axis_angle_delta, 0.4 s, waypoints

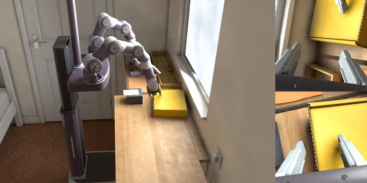R 484 52 79, 20 54 -81, 98 -11 17, 65. L 501 182 158, 71 -49 -50, -56 3 -83, 76. Base. Camera 223 -1779 1209, 6 86 -51, 100 -7 0

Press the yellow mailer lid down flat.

right position: -1.9 -0.2 -0.5; rotation: -0.13 0.58 0.80 2.2; gripper: 6.4
left position: 0.0 0.0 0.0
base: 0.0 0.0 0.0
